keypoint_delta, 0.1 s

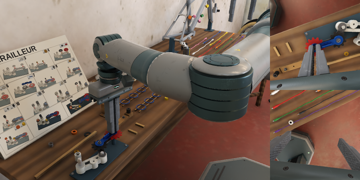R 605 314 1490, 0 100 0, 93 0 37, 128. L -69 475 656, 0 100 0, -70 0 -71, 6. Base. Camera 1323, 0 46 89, 100 0 0

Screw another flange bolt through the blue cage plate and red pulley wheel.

R500500500 L500500500506500505498500495 B500500500
